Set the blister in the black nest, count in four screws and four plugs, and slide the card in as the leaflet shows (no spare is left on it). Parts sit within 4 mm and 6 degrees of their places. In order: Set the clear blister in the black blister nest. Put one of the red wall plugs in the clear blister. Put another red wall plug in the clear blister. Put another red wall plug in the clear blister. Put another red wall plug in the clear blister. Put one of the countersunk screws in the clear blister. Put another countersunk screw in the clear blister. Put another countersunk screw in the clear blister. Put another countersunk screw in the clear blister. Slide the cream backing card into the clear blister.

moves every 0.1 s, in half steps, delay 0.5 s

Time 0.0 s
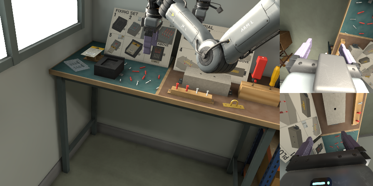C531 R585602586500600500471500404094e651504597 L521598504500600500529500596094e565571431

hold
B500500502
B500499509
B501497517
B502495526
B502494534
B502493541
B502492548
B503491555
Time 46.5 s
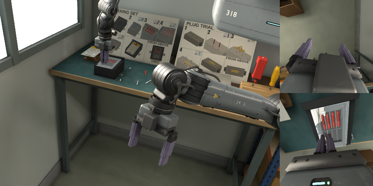C531 R467650577500600500596500471009e497511567 L519628384485596477423503564094e613598405

R608520442498488501500
R606538447500488500500
R596548449500490500500
R584546455499492498500
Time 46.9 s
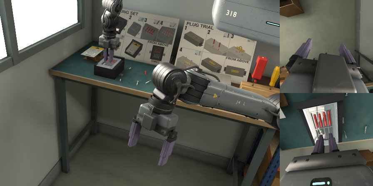C531 R476646573500600500596500473025e500504568 L519628384485596477423503564094e613598405

R558532472
R529516485500498500500
R512506493
R504502499
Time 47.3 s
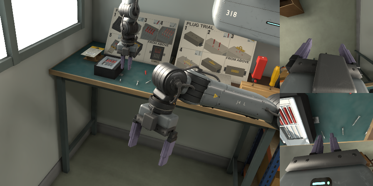C531 R500651560499600501598501482025e500505569 L519628384485596477423503563094e613598405

hold
hold
hold
R500522500500498500500
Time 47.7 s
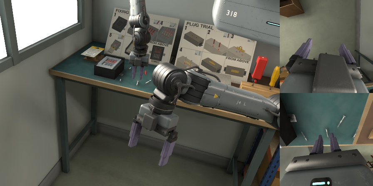C531 R513658553500600500599500486025e496515567 L519628384485596477423503563094e613598405

R500540500
R502536499
R500522500498500501475
R498512501
hold
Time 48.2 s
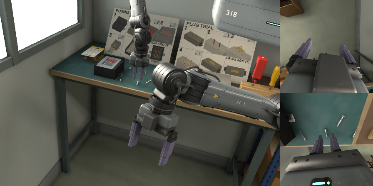C531 R514659553500600500599500486025e495518567 L519628384485596477423503564094e613598405

R500502500
hold
hold
hold
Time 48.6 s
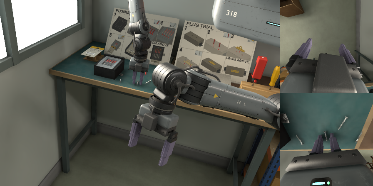C531 R514665553500600500599500487025e493523565 L519628384485596477423503563094e613598405

hold
hold
R499492498
R496482500500494500500
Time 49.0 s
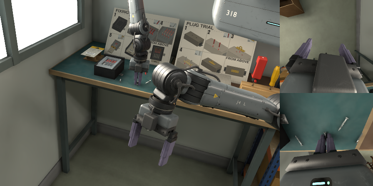C531 R514666553500600500599500487005e493523565 L519628384485596477423503563094e613598405

R484474508500466500500
R472470517500438500500
R463466520500416500500
R457462523500404500500
R454462524500400500500e514456503
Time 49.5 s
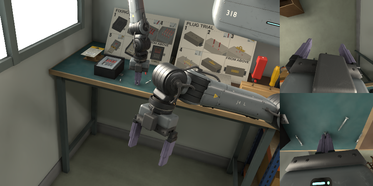C531 R514665553500600500599500487004e494521566 L519628384485596477423503563094e613598405

R454462524500400500500e513456501
R454464524500400500500e509460496
R454468526501398502500e507466495
R452474527501398502500
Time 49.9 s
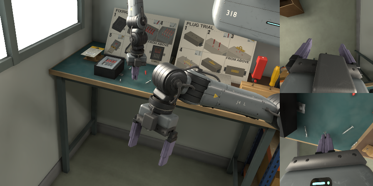C531 R507658557500600499592500539004e496512567 L519628384485596477423503564094e613598405

R448480526500398500500
R446488527500398500500
R445494529500400500500
R445500529500400500500
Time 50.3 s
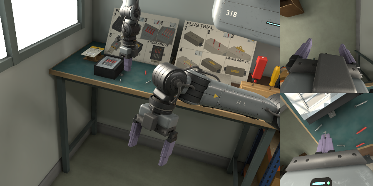C531 R498650562500600500548500588004e498505566 L519628384485596477423503564094e613598405

R445502529501400502500
R446504527501404502500
R454506524500418500500
R473522514500452500500
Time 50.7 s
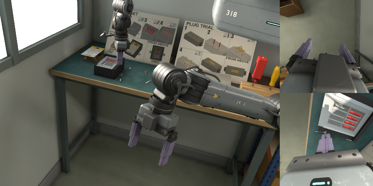C531 R485645568500600500462500592004e496501563 L519628384485596477423503563094e613598405

R491536505500484500510
R500528500500496500506
hold
hold
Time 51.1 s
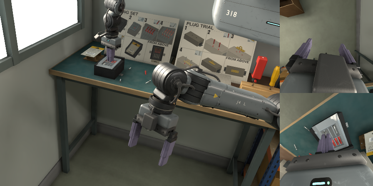C531 R473646575500600500409500542004e493504561 L519628384485596477423503563094e613598405

R500500500
hold
hold
hold
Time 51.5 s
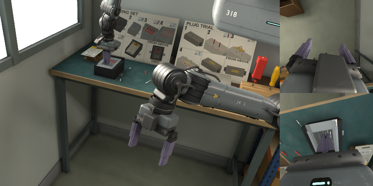C531 R471651576500600499404500528004e492510561 L519628384485596477423503563094e613598405

hold
R500484500
R505466502500502500516
R527450520
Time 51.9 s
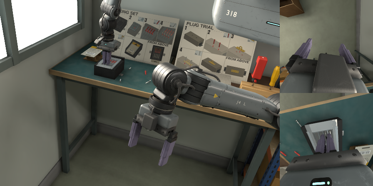C531 R470651576500600500404500529009e492510561 L519628384485596477423503564094e613598405

R555440539500502500500e520440497
R576434553500502500500e525438497
R586440557500504500500e523448498
R592462561500504500500
R594494563500504500500
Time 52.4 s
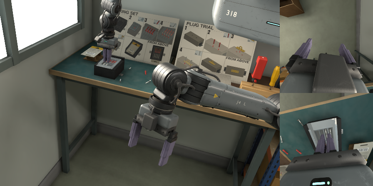C531 R473645578500600500404500529009e493503560 L519628384485596477423503564094e613598405

R573546547499504498500
R545590528499504498500
R519604512500504500500
R505596502
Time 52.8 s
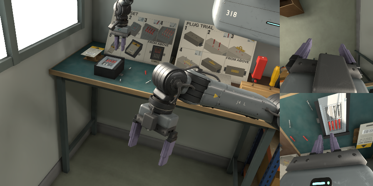C531 R489633588500600500405499531025e497493560 L519628384485596477423503564094e613598405

R500566500
R498536501
R498514501501502502500
hold
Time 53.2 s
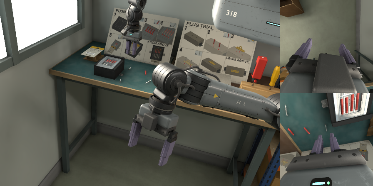C531 R503645598500600500406501534025e496505564 L519628384485596477423503564094e613598405

R500500500
hold
hold
hold
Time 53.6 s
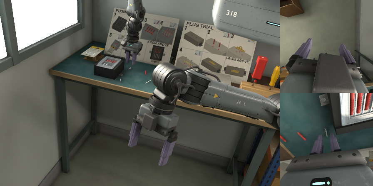C531 R503658598500600500407500536025e494521565 L519628384485596477423503564094e613598405

R498522501
R498540501499498498500
R502536499
R501522502500500500475
R499512503
hold
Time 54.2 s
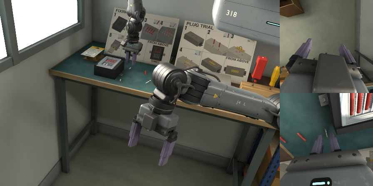C531 R503659598499600500407500536025e493523565 L519628384485596477423503563094e613598405

hold
hold
hold
hold
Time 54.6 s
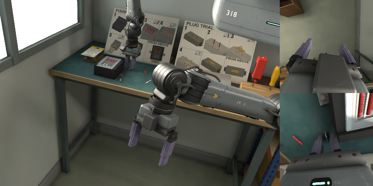C531 R503666598500600499406501535025e493528565 L519628384485596477423503563094e613598405

hold
hold
R500490500
R500478500
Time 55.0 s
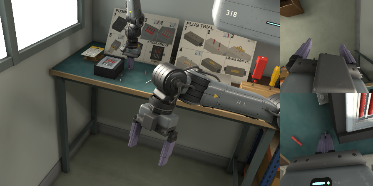C531 R503666598500600499406500535004e493529565 L519628384485596477423503564094e613598405

R500454500500498500500
R497430499
R489410493500496500500e513402499
R478408481e520394497
R450438459499496498500
R426476440499496498500
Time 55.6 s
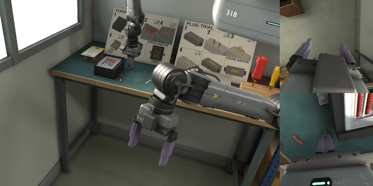C531 R503662598500600500406500535004e493523565 L519628384485596477423503564094e613598405

R416504431500496500500
R418520431
R425526438500498500500
R438526451500498500500
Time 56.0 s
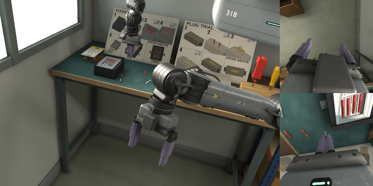C531 R500645596499600500406499533004e496506565 L519628384485596477423503564094e613598405

R464528473
R488530492500498500510
R500520500500500500506
hold
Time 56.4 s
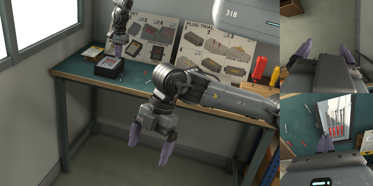C531 R481645580500600500405500530004e495503563 L519628384485596477423503563094e613598405

hold
R500500500
hold
hold
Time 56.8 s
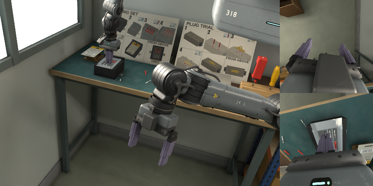C531 R474651575500600500404501529004e493508563 L519628384485596477423503563094e613598405

R500484500
R508470499500500500516
R545478489500510500500
R589494475500522500500
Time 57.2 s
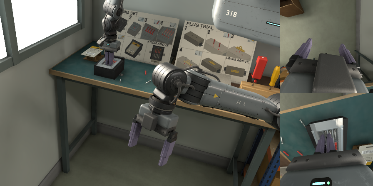C531 R474651575500600500404500529009e493509563 L519628384485596477423503563094e613598405

R615504465500526500500
R623510464500528500500e508502510
R621522465500530500500
R619534465500530500500
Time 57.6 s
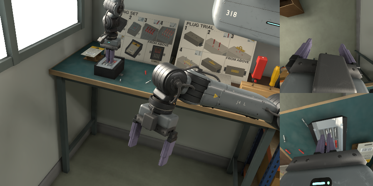C531 R478647574500600500405500532009e494504562 L518628384484596477423503564094e613598405

R612538468500528500500
R598538471500526500500
R568526481500518500500
R535514491500508500500
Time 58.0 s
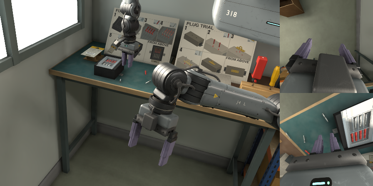C531 R505650566500600500415500552025e495505564 L519628384485596477423503564094e613598405

R512506498
R504502499
hold
R500500500
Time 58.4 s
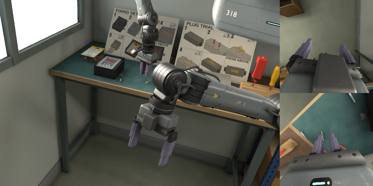C531 R525657561500600500425500566025e493516565 L519628384485596477423503564094e613598405

R500500500500502500500
hold
hold
R497522499
R497540499
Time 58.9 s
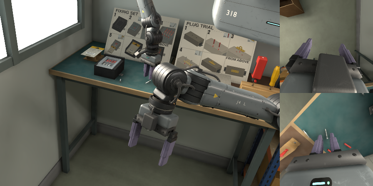C531 R528658560500600500426500568025e493520565 L519628384485596477423503564094e613598405

R499536498
R500522500500500500475
R500512500
R500506500
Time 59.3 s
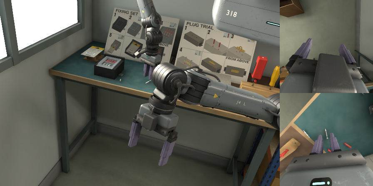C531 R528658560500600500427500568025e493521565 L519628384485596477423503564094e613598405

hold
hold
hold
hold
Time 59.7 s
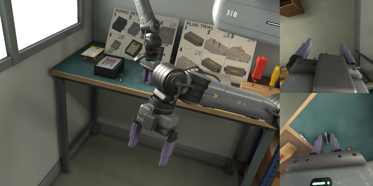C531 R527666560500600500427500568025e493528564 L519628384485596477423503563094e613598405

hold
hold
R500490500
R496480501500506500500
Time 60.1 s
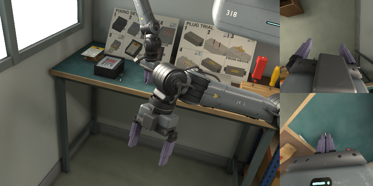C531 R527666560500600500427500568004e492528564 L519628384485596477423503564094e613598405

R479474506500534500500
R461470510500566500500
R447464514500588500500
R440460516500600500500
R437460520499604498500e520438507
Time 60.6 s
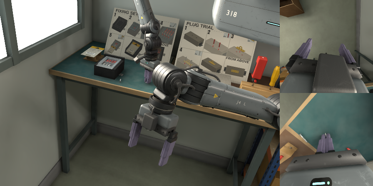C531 R527664560500600500428500570004e493526564 L519628384485596477423503564094e613598405

R437462520500606500500e523444509
R437466520500606500500e523454509
R434472518500606500500
R431480520500606500500
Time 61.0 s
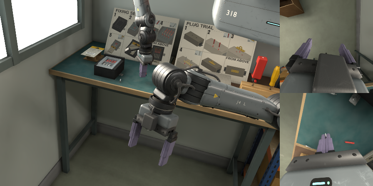C531 R518657562500600500474500596004e493517565 L519628384485596477423503564094e613598405

R429486522500604500500
R429492521500604500500
R427494521502604499500
R432496519502598499500
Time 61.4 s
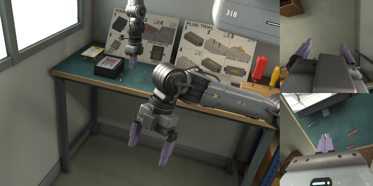C531 R504649567500600500552500585004e498505566 L519628384485596477423503564094e613598405

R442500516500584500500
R467516508500548500500
R490528502500516500510
R500522500501504502506
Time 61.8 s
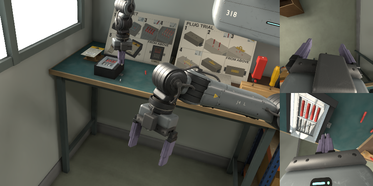C531 R486646572500600500599500511004e501502568 L519628384485596477423503564094e613598405

R500510500501500502500
hold
hold
hold
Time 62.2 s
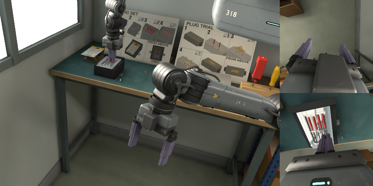C531 R478649574501600500596499471004e500507569 L519628384485596477423503564094e613598405

hold
hold
hold
hold
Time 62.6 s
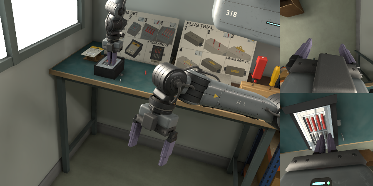C531 R478650574500600500596500471010e499508569 L519628384485596477423503564094e613598405

R500488500
R495478504500500500540
R469484527500500500540
R441494548500500500540
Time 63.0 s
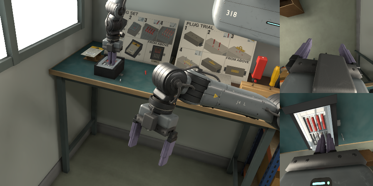C531 R478650574500600500596500471009e499508569 L519628384485596477423503564094e613598405

R422498564500500500540
R412502572500500500540
R409502577500500500540
R411504575500500500540
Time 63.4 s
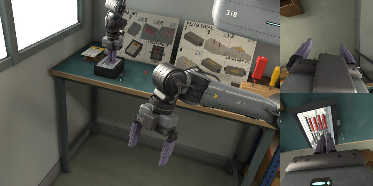C531 R477648575500600500596500471010e500506569 L519628384485596477423503564094e613598405

R417506568500500500539
R430506557
R454504537
R477504519
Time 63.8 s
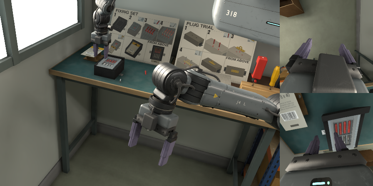C531 R456648592500600500596500471055e496515567 L519628384485596477423503564094e613598405

R491502510
hold
hold
hold
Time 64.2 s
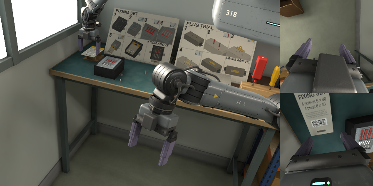C531 R442648603501600499596499471094e492528563 L519628384485596477423503564094e613598405

R500502500
hold
R500500500
hold
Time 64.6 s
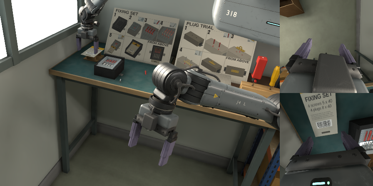C531 R440649605501600500596499471094e491533562 L519628384485596477423503563094e613598405

R500504500
R500520500
R501536502
R501532502
R500520500501500502488
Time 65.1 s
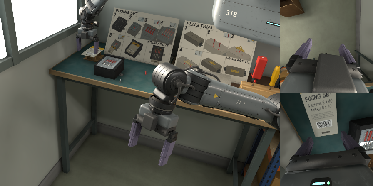C531 R440649605500600500596500471094e491533562 L519628384485596477423503564094e613598405

R498510501
hold
hold
R501500502
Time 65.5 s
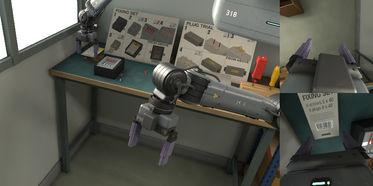C531 R440654605501600500596499471094e491538561 L519628384485596477423503564094e613598405

hold
hold
R500500500500500500496
hold
